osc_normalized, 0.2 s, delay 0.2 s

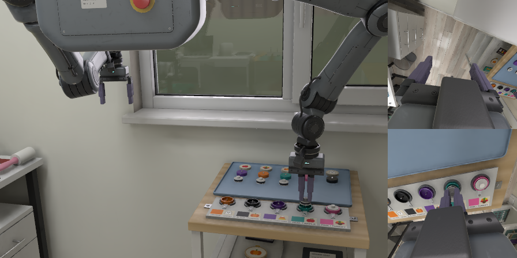R 261 -410 51, 0 0 -100, -16 -99 0, 12. L 599 229 264, 0 0 -100, 0 -100 0, 94. Base. Camera -943 -260 586, 95 13 -27, 12 -99 -4

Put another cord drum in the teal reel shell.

[0.002, 0.001, -0.033, 0.000, 0.000, 0.000, 0.84, 0.000, 0.000, 0.000, 0.000, 0.000, 0.000, -1.00, 0.000, 0.000, 0.000]
